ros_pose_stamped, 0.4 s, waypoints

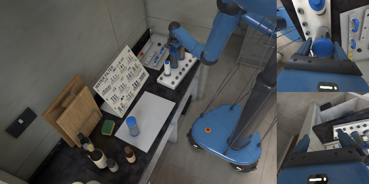R 355 -82 992, 27 13 -95, -43 90 0, 94. L 458 248 932, 0 0 -100, 99 17 0, 72. Base. Camera -513 856 1988, 59 -17 -79, -44 -89 -13
right_pose: {position: {x: 0.3552, y: -0.0822, z: 0.9922}, orientation: {x: -0.220, y: 0.964, z: 0.033, w: 0.147}}
right_gripper: {position: 0.0940}
left_pose: {position: {x: 0.4581, y: 0.2481, z: 0.9325}, orientation: {x: 0.645, y: 0.764, z: -0.001, w: 0.002}}
left_gripper: {position: 0.0717}
base: {forward: 0.0000, left: 0.0000, turn_left: 0.000}

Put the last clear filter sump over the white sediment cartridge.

right_pose: {position: {x: 0.3552, y: -0.0823, z: 0.9921}, orientation: {x: -0.220, y: 0.964, z: 0.033, w: 0.147}}
left_pose: {position: {x: 0.4542, y: 0.2554, z: 0.9787}, orientation: {x: 0.637, y: 0.771, z: -0.001, w: 0.002}}
base: {forward: 0.0000, left: 0.0001, turn_left: 0.000}
